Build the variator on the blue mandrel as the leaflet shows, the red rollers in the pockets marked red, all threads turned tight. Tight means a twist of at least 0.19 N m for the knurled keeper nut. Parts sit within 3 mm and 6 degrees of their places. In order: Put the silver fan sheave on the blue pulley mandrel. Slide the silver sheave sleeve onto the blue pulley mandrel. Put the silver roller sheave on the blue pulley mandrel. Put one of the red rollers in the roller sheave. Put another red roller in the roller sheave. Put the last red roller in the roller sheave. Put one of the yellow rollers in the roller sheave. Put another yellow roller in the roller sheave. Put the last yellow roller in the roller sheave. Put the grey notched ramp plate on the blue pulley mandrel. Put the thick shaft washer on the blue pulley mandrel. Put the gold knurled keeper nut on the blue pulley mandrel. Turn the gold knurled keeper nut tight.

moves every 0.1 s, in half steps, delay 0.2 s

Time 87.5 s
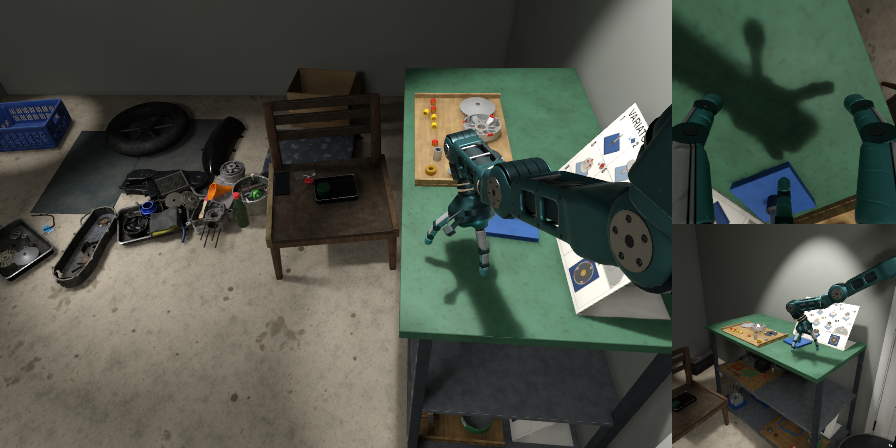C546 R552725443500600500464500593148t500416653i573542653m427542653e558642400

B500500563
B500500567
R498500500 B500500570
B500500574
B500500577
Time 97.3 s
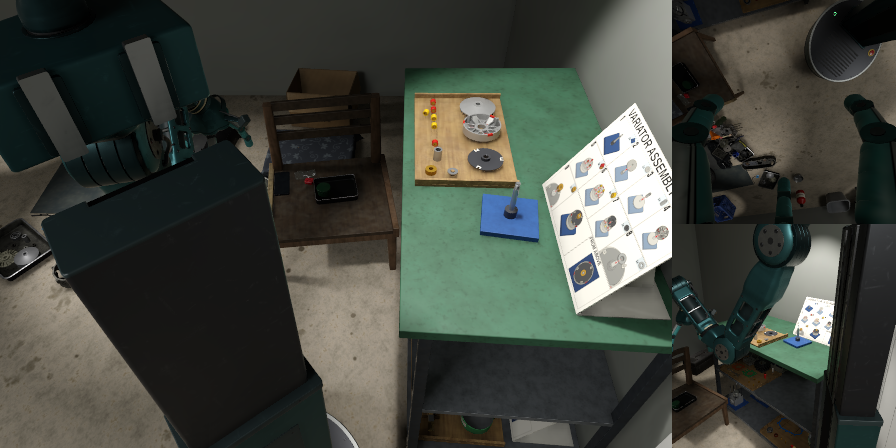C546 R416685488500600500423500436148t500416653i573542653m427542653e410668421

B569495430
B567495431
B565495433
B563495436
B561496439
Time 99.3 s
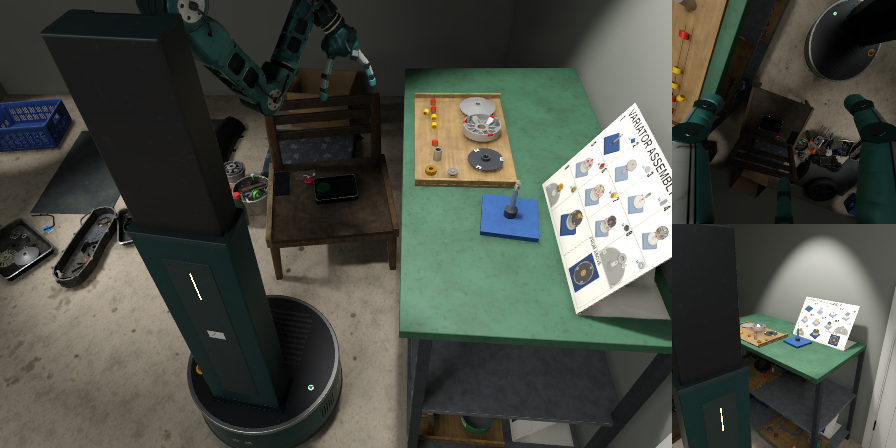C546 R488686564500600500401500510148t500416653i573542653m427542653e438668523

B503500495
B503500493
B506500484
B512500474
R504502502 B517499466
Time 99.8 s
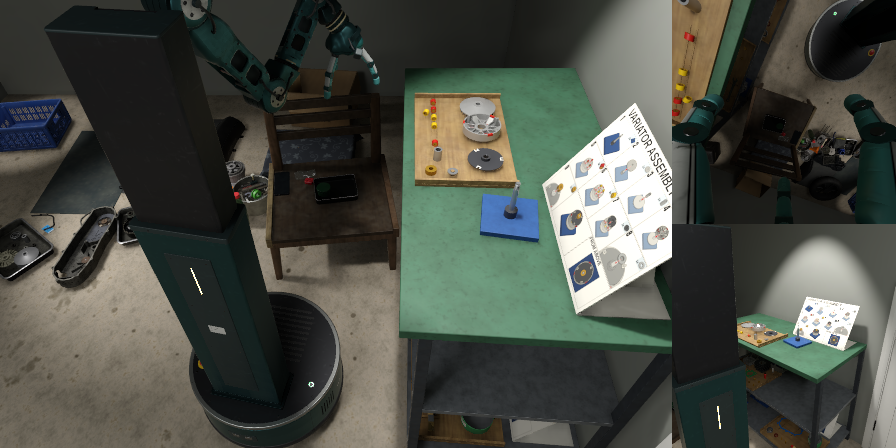C546 R492685564500600501401500514148t500416653i573542653m427542653e441668527

B522499458
B526499452
B530499445
B533498437
B536498430
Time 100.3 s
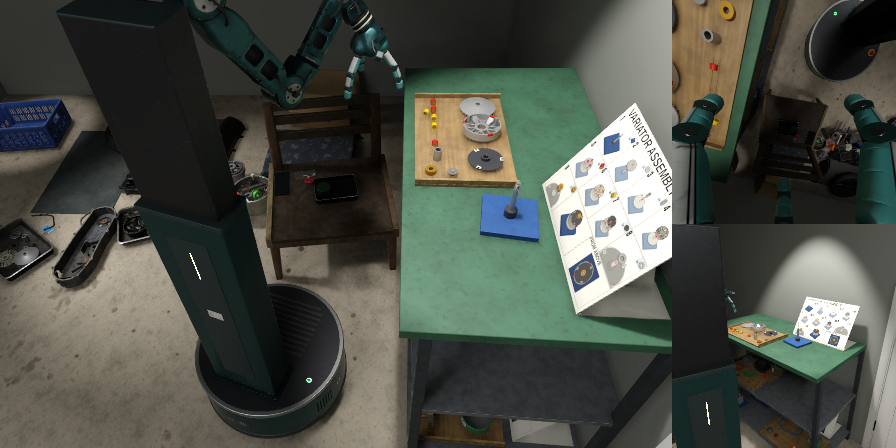C546 R511685560500600500405500531148t500416653i573542653m427542653e455668532

R502502498 B537498427
B539497424
B539497421
B539497423
B538497425
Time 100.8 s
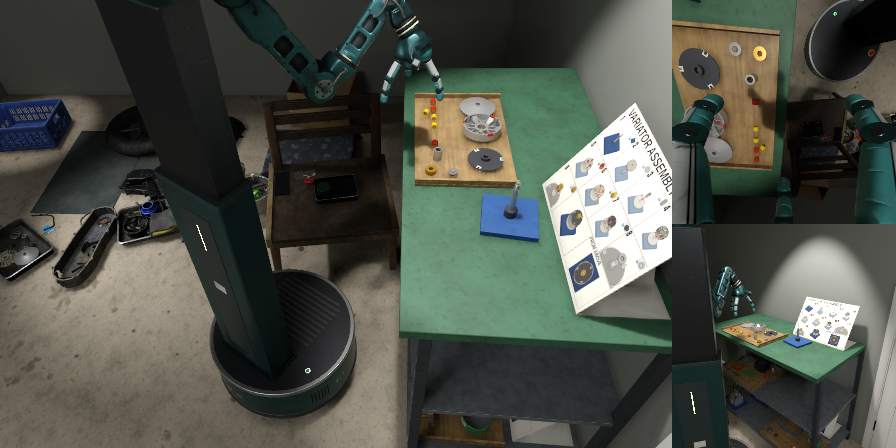C546 R540686546500600500418500557148t500416653i573542653m427542653e477668536

B537497428
B534497432
B531498438
B528498446
R498498500 B524498454
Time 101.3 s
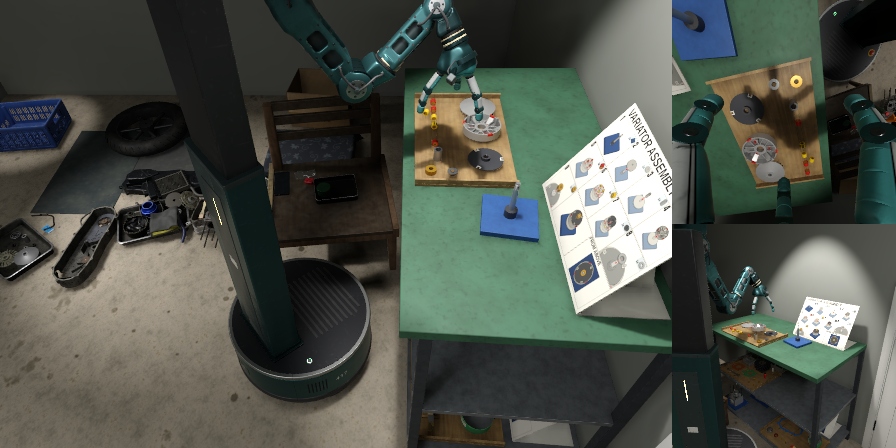C546 R562686526500600500437500577148t500416653i573542653m427542653e499668533

B519499463
B514499473
B510499481
B505499490
R498498502
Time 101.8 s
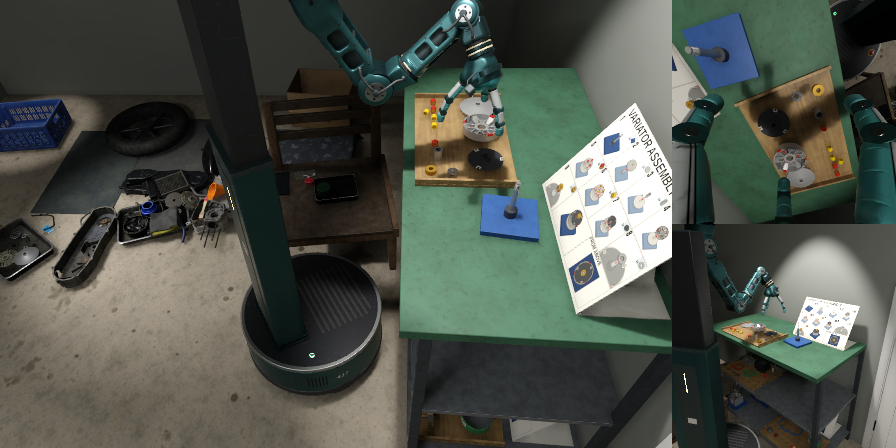C546 R571686516500600500447500585148t500416653i573542653m427542653e508668530

hold
hold
R500500500
hold
hold
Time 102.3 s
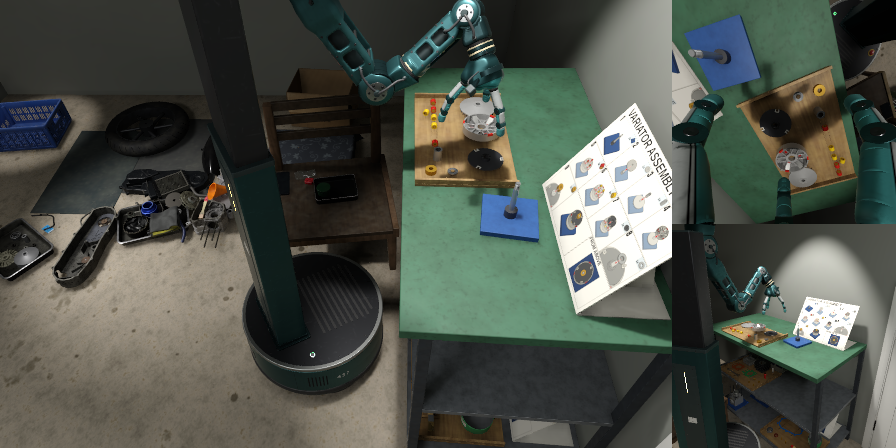C546 R571685515500600500448500585148t500416653i573542653m427542653e510668530

hold
hold
R498502500 B500500500
R500512500e500514500
R500530500e502530500
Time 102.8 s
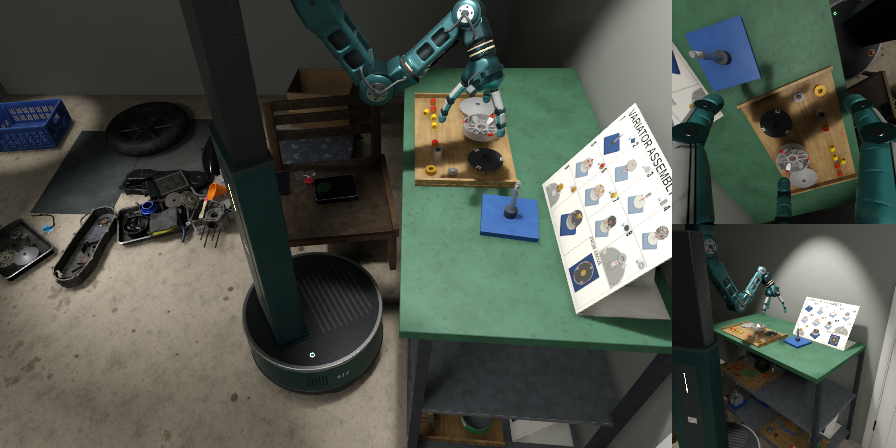C546 R571685515500600500448500585148t500416653i573542653m427542653e510668530

R500542500e500542500
R502544500e498544500
R500540500e500540500
R500528500e502532500
R500512500
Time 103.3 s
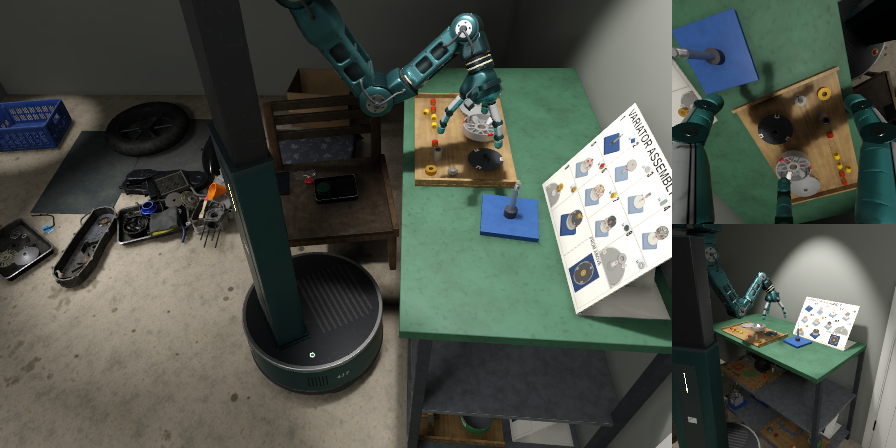C546 R571695515500600500448500585148t500416653i573542653m427542653e509676530

hold
hold
hold
hold
hold
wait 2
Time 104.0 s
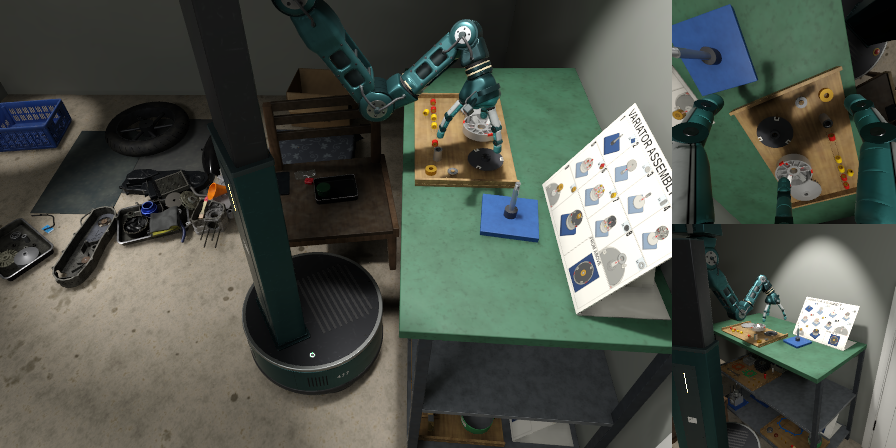C546 R571698515500600500448500585148t500416653i573542653m427542653e510680530

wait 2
R506506526500488500500t500503500i498499500m502499500
R515514555500476500500t500508500i493496500m507496500
R520520573500472500500t500512500i490494500m510494500
R523522580500468500500t500510500i490494500m510494500
R525522584500466500500t500508500i491495500m508495500
R525520584500466498500t500505500i497498500m503498500
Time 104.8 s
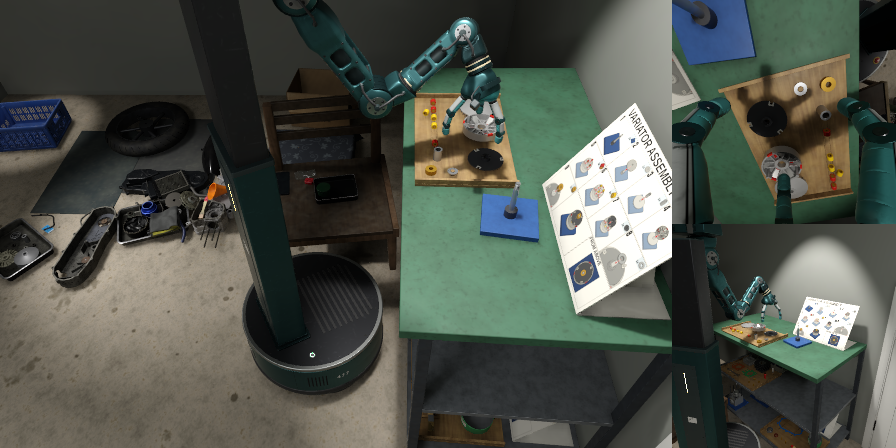C546 R575701527500600500434500575132t500426653i564537653m436537653e509681534

R525522584500466498500i501500500m499500500
R525524588502468500500t500501501i490494501m510494501
R525524590502468500500t500497500i499499500m501499500
R527524590502466498500t500501500
R527522590500468498500t500513500i488493500m512493500
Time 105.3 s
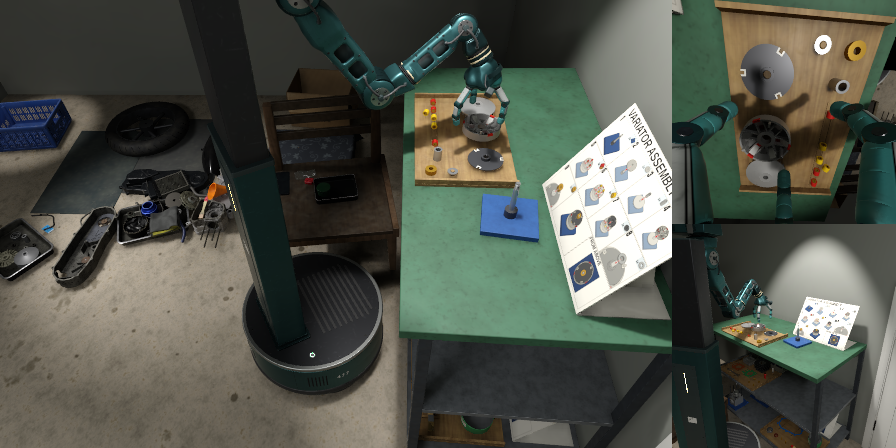C546 R582708553499600500412499547113t500432653i554531654m445532653e510679544

R525524590500468500500t500502499i501501499m499501499
R527524590502470500500t500505500i494497500m506496500
R527524590502470498500t500494499i508504499m493504499
R527522590500472498500
R525522586500474498500
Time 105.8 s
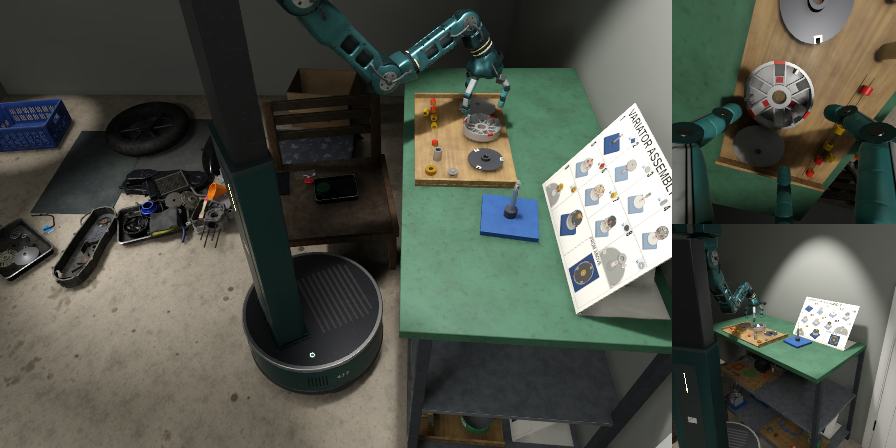C546 R588714576499600500402499522105t500437653i552530653m448530653e514675552

R522518573502476498500t500499500
R516516559502480498500
R514510541502488498500
R509506525502494500500
R503502512
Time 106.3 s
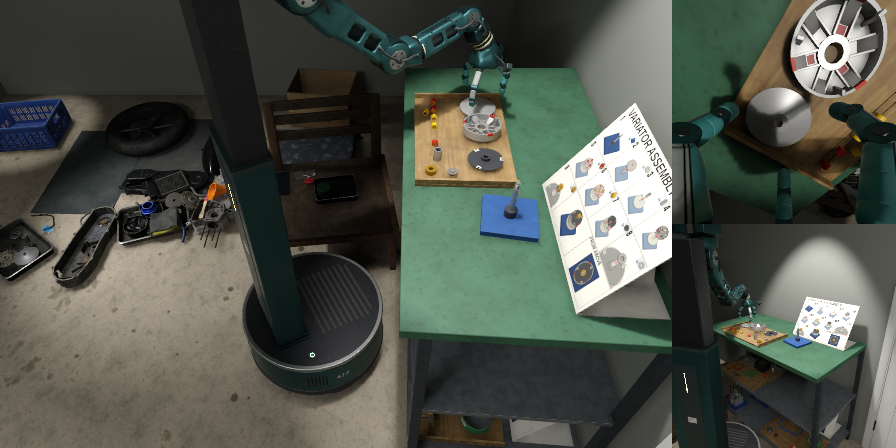C546 R594720596500600499400500499116t500433652i557533653m443533652e520666562

R502500504500498498500
hold
hold
hold
hold
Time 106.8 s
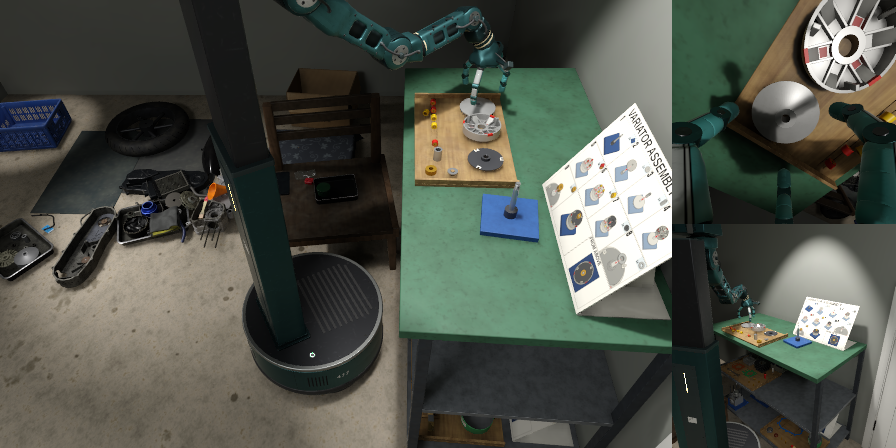C546 R595720599500600500400500497116t500433652i557533653m443533652e521663564

hold
R498526498500506500500
R496550496500510500500
R496554498500508500500
R500546498
R500534500
R500524500
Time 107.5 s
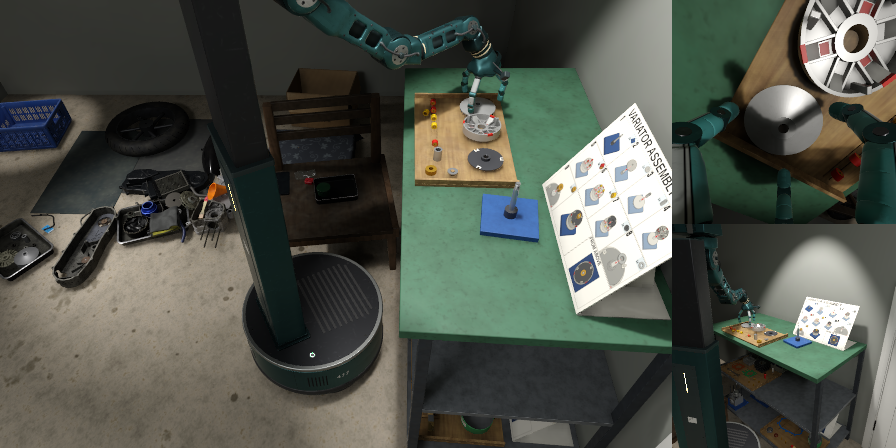C546 R594730598500600500400500502116t500434652i557533653m443533652e521663564

R498512500
hold
R500500500
hold
hold
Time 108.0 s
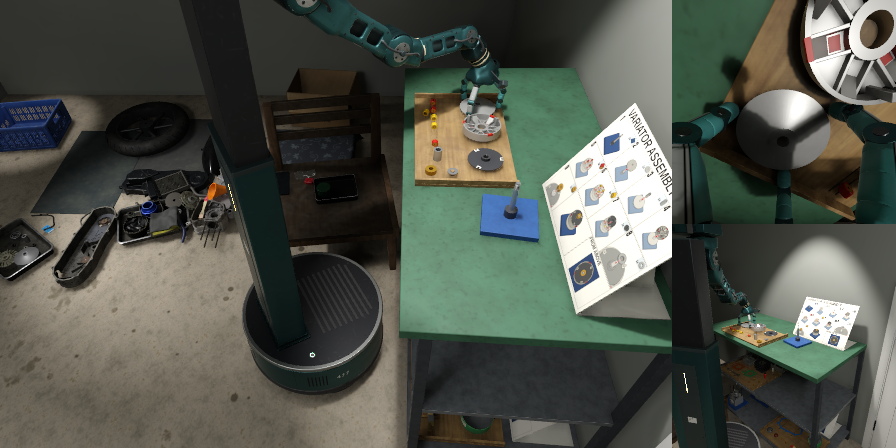C546 R594734598500600500400500502116t500434652i557533653m443533652e522662565

Rt500505500i498499500m502499500
Rt500507500i496498500m504498500
hold
Rt500498500i496497500m504497500
Rt500498500i498499500m501499500
Rt500508500i488493500m512493500
Rt500518499i476486498m524486498
Rt500524499i468482496m532482496
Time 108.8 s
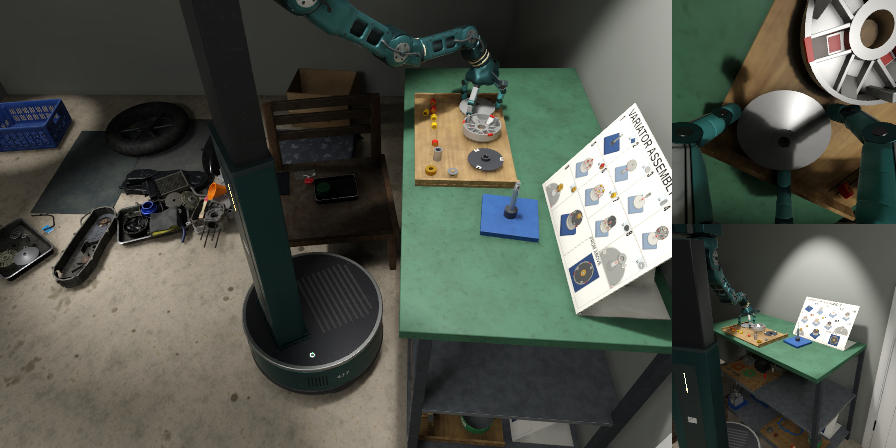C546 R594734598500600500400500502109t500436653i554531652m446531652e522662565

hold
Rt500521499i471483496m529484496
Rt500520499i473484497m527485497
Rt500518499i475486498m524486498
Rt500516499i478487498m522488498
R500494500t500513500i481489499m519489499
R500472500t500512500i482489499m518490499
R500446498i482490500m517490499
R499432488500502500500t500512500i483490500
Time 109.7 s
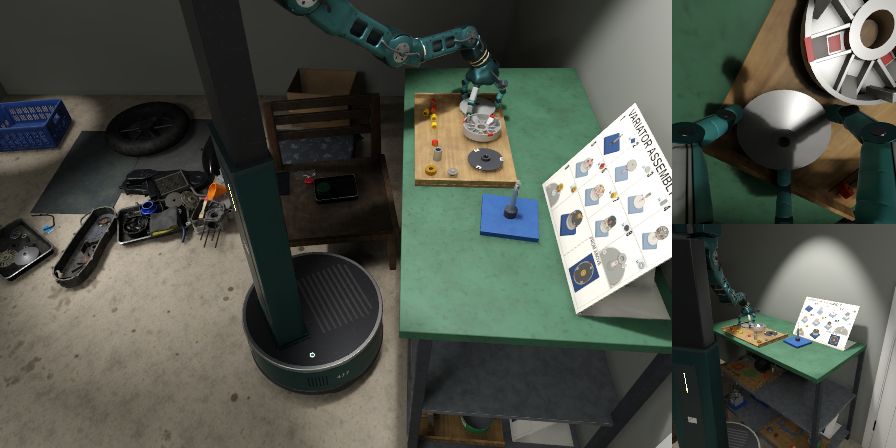C546 R594734598500600500400500502104t500439653i553530652m448530653e521662565

R500436474m517491499
R499454448500506502500i482490499
R499470422500510502500t500513500i481489499m518490499
R496478406500510500500
R496478400500510500500
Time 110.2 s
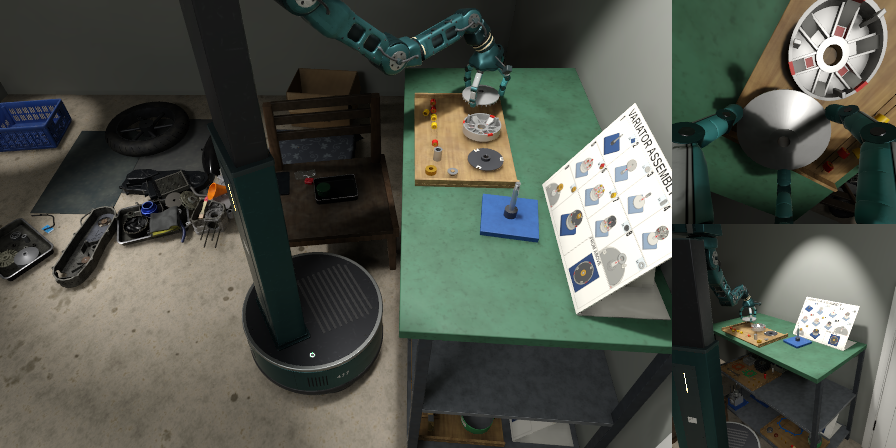C546 R594718590500600500400500506105t500439653i553531653m448530653e519669558

R496478398500512502500
R496478398500514502500
R496480400498514500500
R496482398498514500500
R498480398500514500500
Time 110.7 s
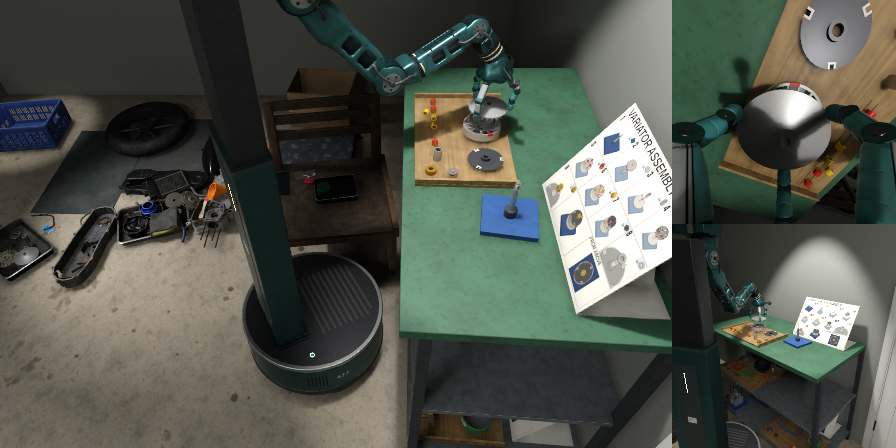C546 R593713562500600501402500518105t500439653i553531653m448530653e516675545

R496478398500516500500
R496478398500516500500
R496480398498516502500
R498480400498516502500
R498478400500516500500
